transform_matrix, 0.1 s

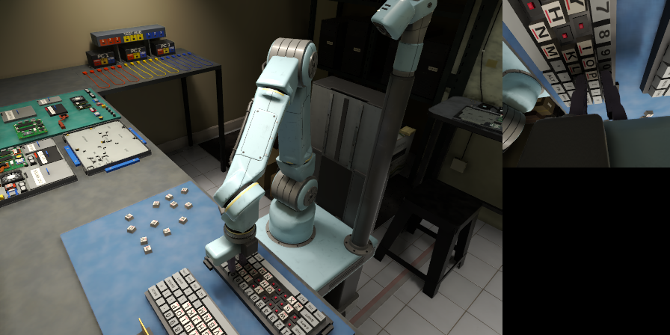R 371 139 908, 0 -1 -100, 100 0 0, 19. Camera 672 555 1508, -52 -65 -56, -78 62 1
matrix: -0.001 1.000 -0.005 0.371 1.000 0.001 -0.007 0.139 -0.007 -0.005 -1.000 0.908; gripper: 0.019

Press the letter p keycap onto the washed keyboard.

matrix: -0.001 1.000 -0.004 0.377 1.000 0.001 -0.007 0.139 -0.007 -0.004 -1.000 0.908; gripper: 0.000
